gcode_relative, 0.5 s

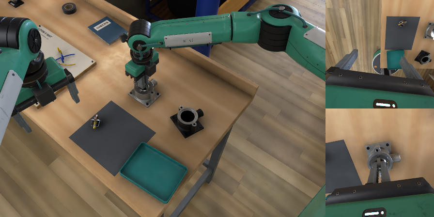R 732 -62 64, 1 1 -100, 17 -99 -1, 8. L 645 256 295, 0 0 -100, 0 -100 0, 110. Camera 212 307 823, 43 -38 -82, -66 -75 0

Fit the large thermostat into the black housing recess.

T1 G91 G1 X-2.5 Y-0.9 Z37.5 A0.0 B0.0 C0.0 S0.0
T2 G91 G1 X0.0 Y-0.1 Z0.0
